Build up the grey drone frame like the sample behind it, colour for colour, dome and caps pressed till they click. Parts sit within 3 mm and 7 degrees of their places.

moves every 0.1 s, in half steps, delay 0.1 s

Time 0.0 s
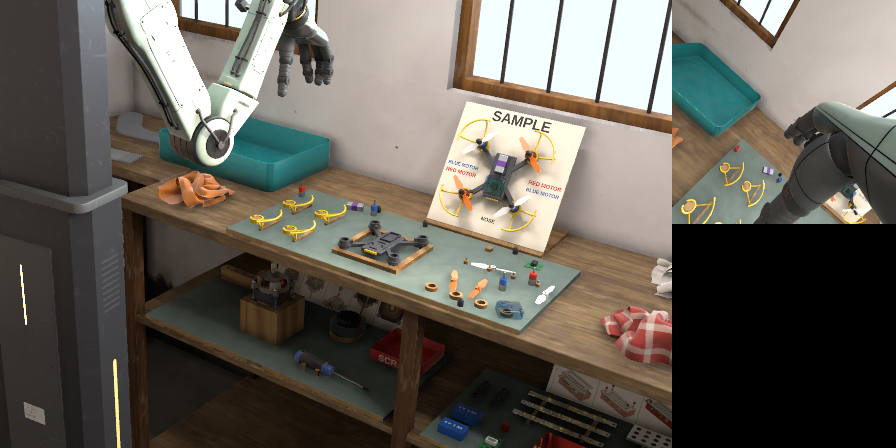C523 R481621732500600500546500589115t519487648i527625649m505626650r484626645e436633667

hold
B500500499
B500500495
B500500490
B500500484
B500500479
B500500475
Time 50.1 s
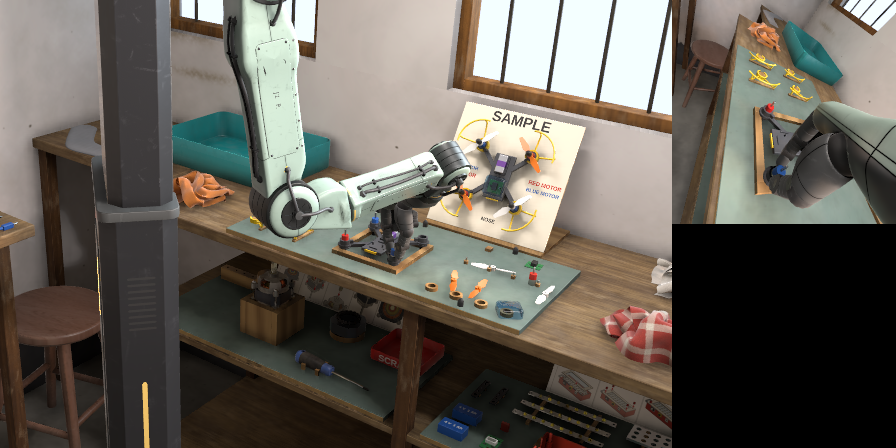C523 R535692677498600502458498591005t519538648i522570650m508554576r486551567e479643610

R509488498500502500500t500498500i499502500
R520478495500504500500t500494500i499507500m500499502r500500502
R546476494500510500500t501493500i499510499m500501504r500499506
R573480488501514501500t500496500i499507499m500500506r500497508
R593488483503518500500t501500500i499503500m500497507r500498508
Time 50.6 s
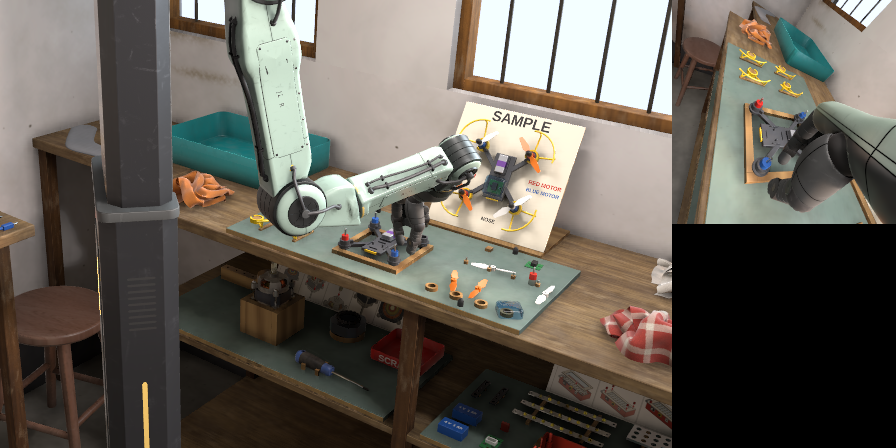C523 R543687676498600502463497593015t519532648i521577650m508554579r486550571e482642612

R603496482501522499500t500502500m500498508r500499506
R604500481500522500500r500500504
R604500481501522499500i500499500m500501504
R606500483501522499500m500500503
R607498481501522499500m500500502
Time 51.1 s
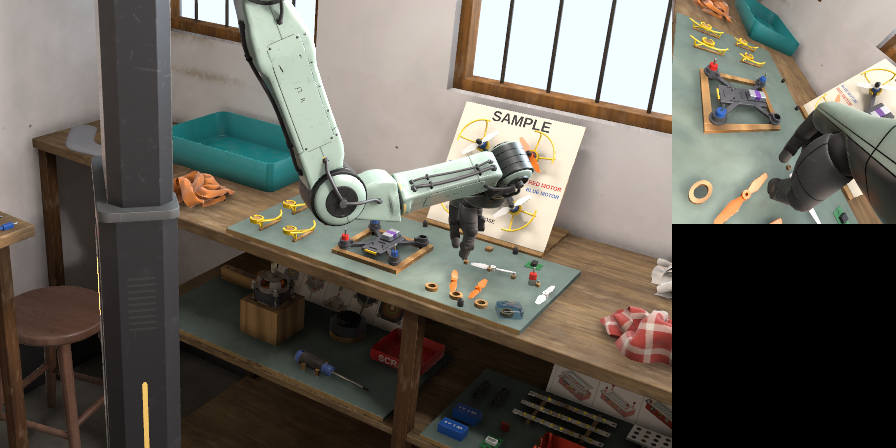C523 R572686671498600505482495598014t520533648i520579650m508552588r486548579e499638614

R607498481500522497500
R604500481500522497500
R600500482502522496500
R591498485502520496500
R573498488500514497500
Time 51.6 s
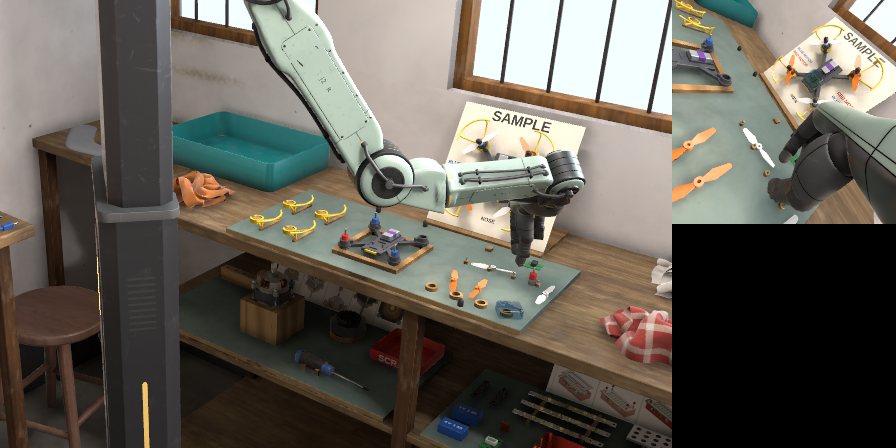C523 R603686665499600506504494600013t520533648i520579650m508552589r486548579e523626615

R547500492500510497500
R521500497
R506500500
hold
hold
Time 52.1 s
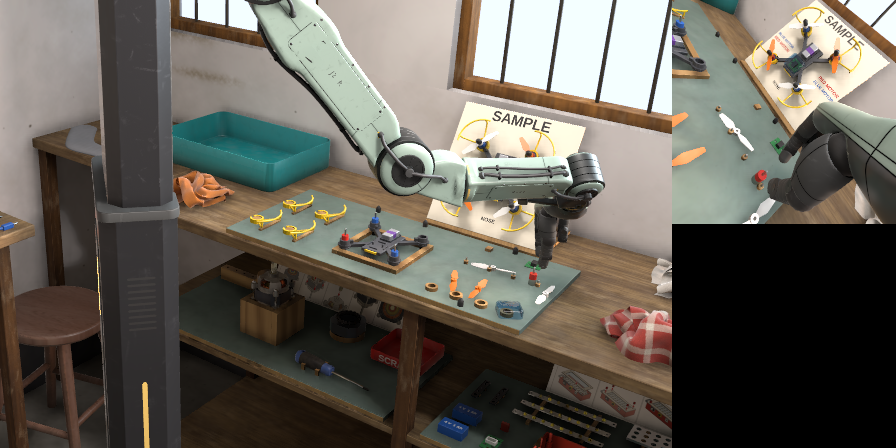C523 R610686664501600506509494599013t520533648i520579650m508552589r486548579e528623615

hold
R493518501
R486534502
R487540504
R494536503r500500501
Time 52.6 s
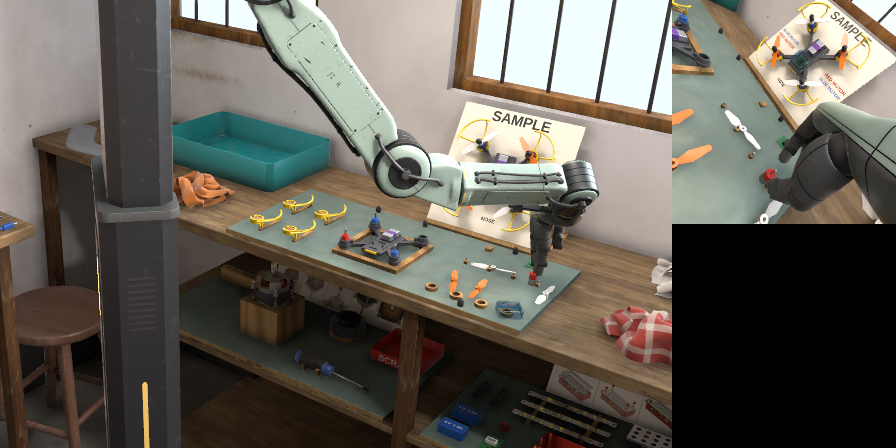C523 R607692665501600506509494599013t520533648i520579650m508552589r486548579e526624615

R497526500
R500514500
hold
hold
hold
hold
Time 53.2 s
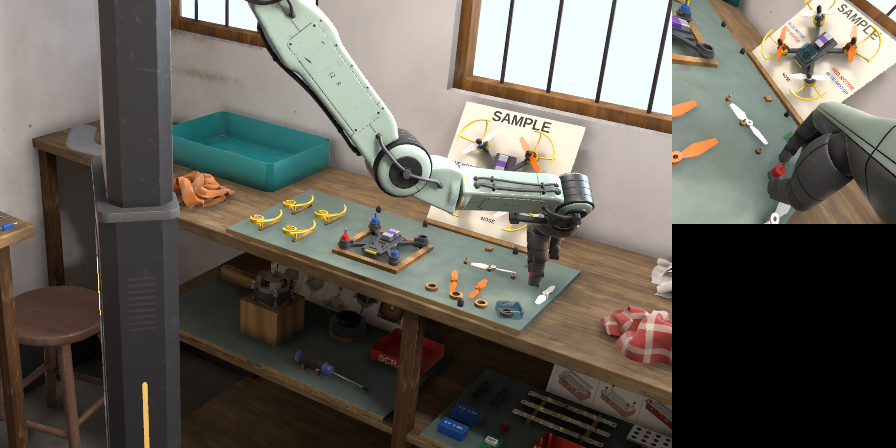C523 R607696665501600506509494599013t520533648i520579650m508552589r486548580e527623615

Rt500502500i501496500
Rt500504500i501495500
Ri501495500
Rt500504500i500495500
Rt500503500i500495500
Rt500503500i500495500
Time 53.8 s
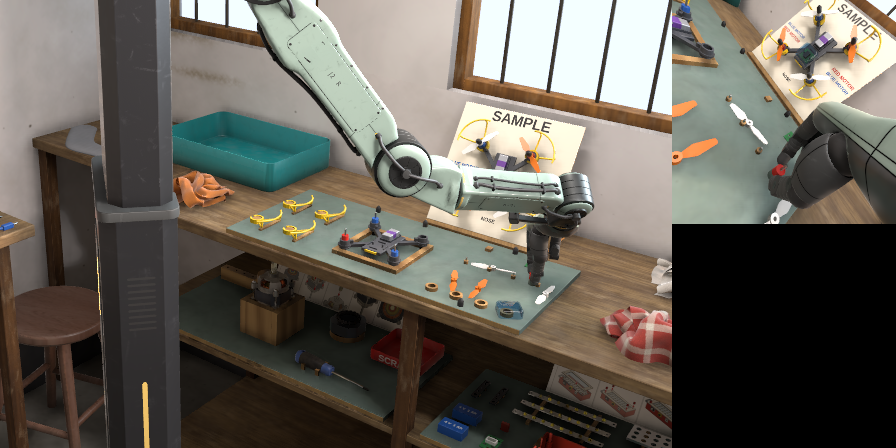C523 R607696665501600506509494599006t520538648i521573650m508552589r486548580e526623615

Rt500503500i501496500
Rt500502500i501497499
Rt500508498i501491497m500500498r500501497
Rt501514495i502485494m500499496r500500496
R500492500t502516494i503485494
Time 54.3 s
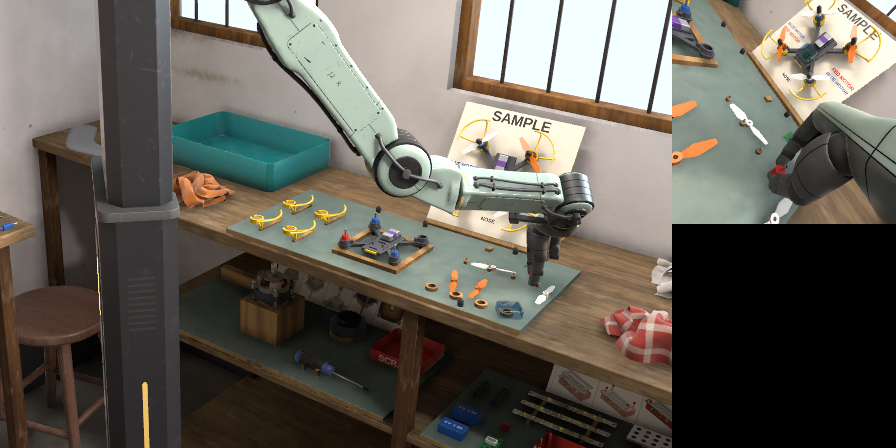C523 R607696665501600506509494599003t520539649i522569650m508552589r486548579e526623615

R500474500t502516495i503484494m500500496r500500496
R491456505m500500496
R478448515m500500496r500500497
R456456529i502485495m500500496r500501497
R433476548
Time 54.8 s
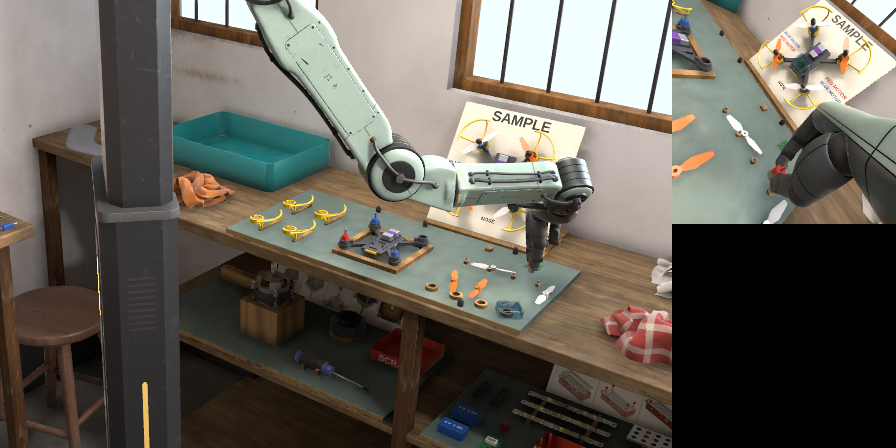C523 R605688666501600506509494599001t519540648i522568650m508552583r486549574e523626615

R414494559t503516496m500500496r500501497
R405500568
R402502567t503516495m500501497r500501497
R403502566
R403500566
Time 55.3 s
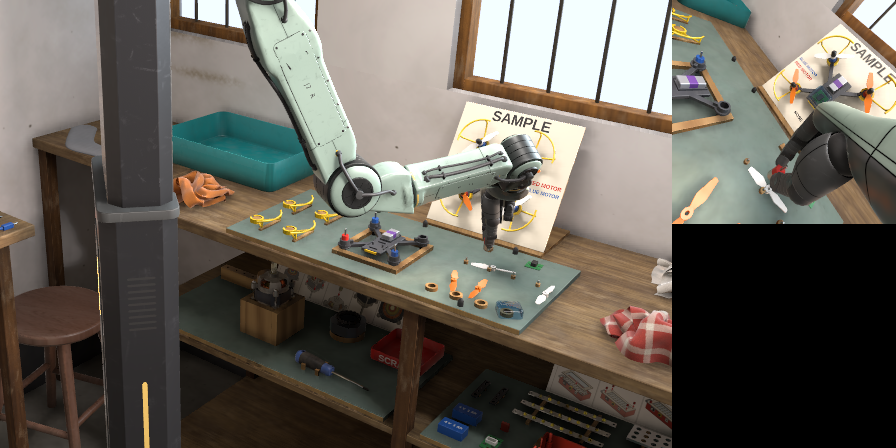C523 R579685684501600506509494599001t519540648i522569650m508552577r486550569e500637618

R403500566i502484494m500501499r500501499
R412502561
R427506550
R449508536
R474508519
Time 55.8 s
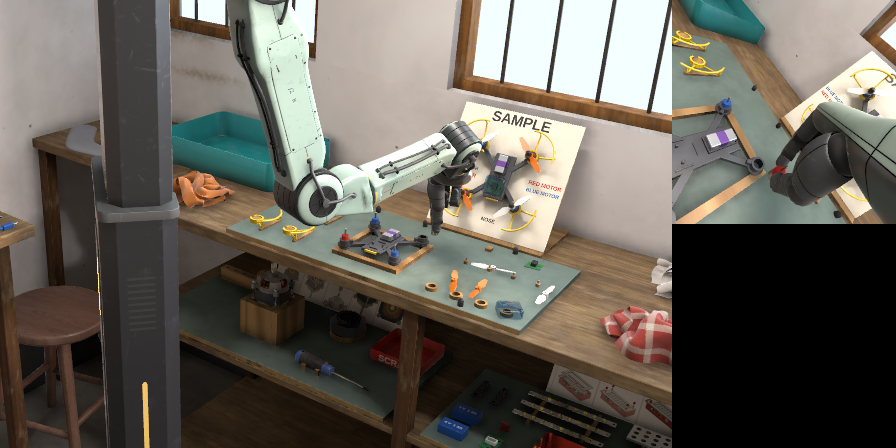C523 R557685699501600505509495599002t519540648i522569650m508554576r486551568e488640618

R490508507
hold
Rt504516495
R501500499
hold
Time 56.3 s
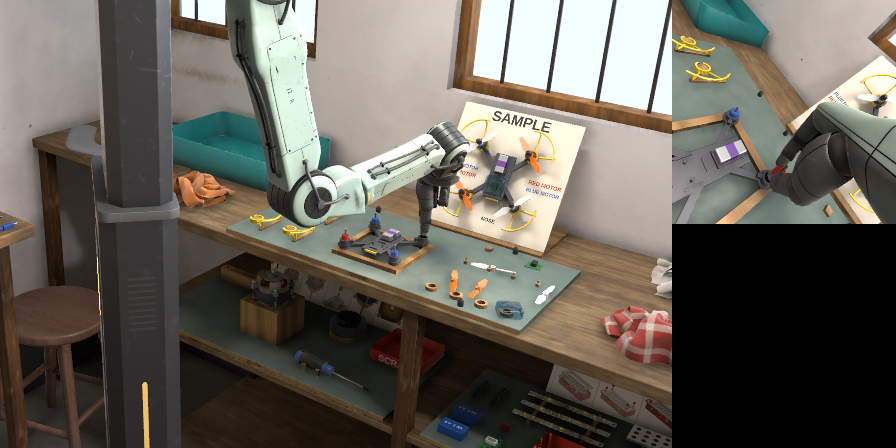C523 R554686702501600506509494599002t519540648i522569650m508554576r486551568e486641618

hold
R500500500
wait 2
R500502500499500501500
R500506503497500503500
R500508503
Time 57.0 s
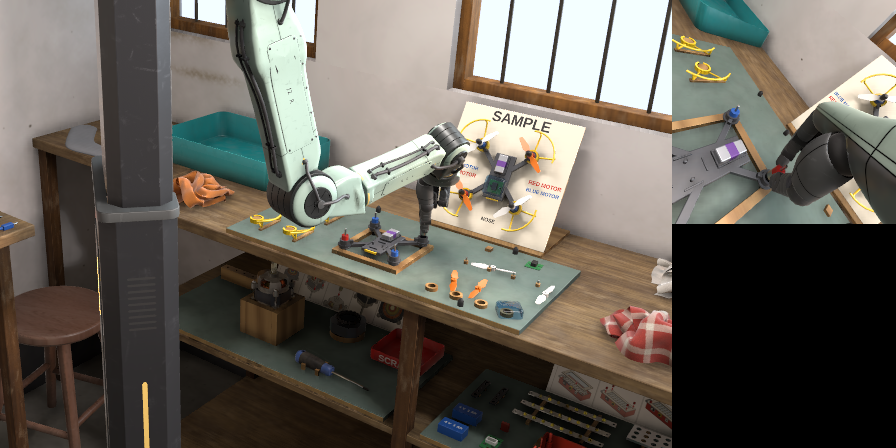C523 R554687702500600506509494599002t520540648i522569650m508554576r486551568e486641618

R500510503499500501500
R500510500
R500508500
R499510499
R500510500
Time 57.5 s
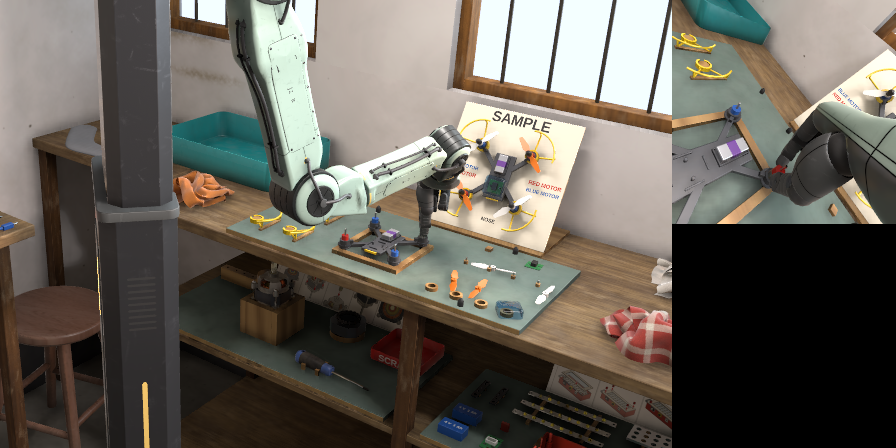C523 R554689702499600504509496600002t520540648i522569650m508554576r486551568e487640619

R500510500
R500510500
R499508499
hold
hold
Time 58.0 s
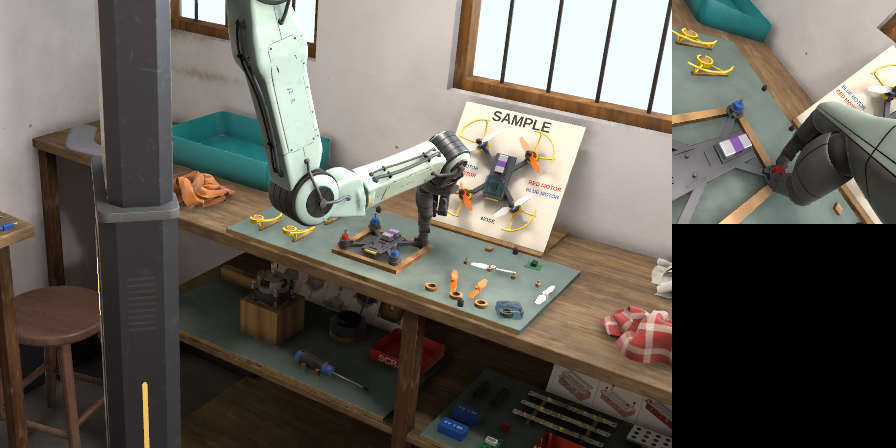C523 R554692702499600504509496600002t520540648i522569650m508554576r486551568e487640619

hold
R500498500t503512496i502488496
Rt501504499i501496499
Rt500499500i500501500
hold
Rt500499500i500501500
R501498501
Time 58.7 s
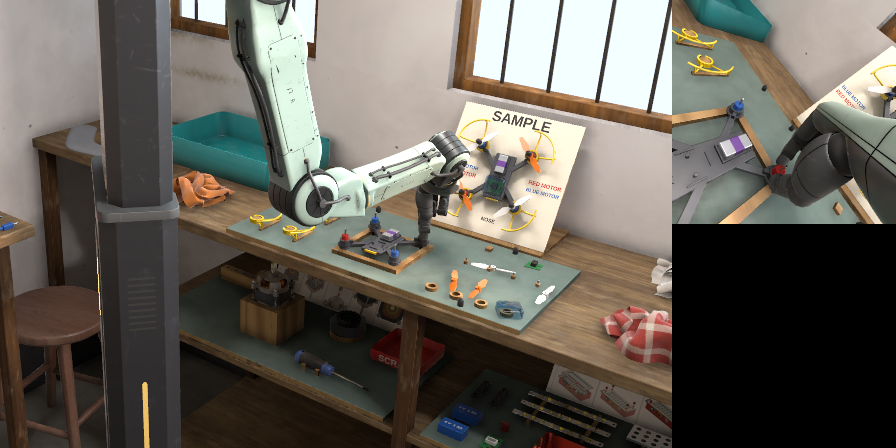C523 R554692702499600504509496600005t520538649i522571650m508554576r486551568e487641619

R507490499t500497500i499503500
R517486495500504500500t500493500i498508499m500499503r500499503
R543488488500510500500t500494500m500497505r500498507
R569492481500514500500t500497500i499505500m500499508r500497508
R590494478500516500500t500501500m500500505r500498508
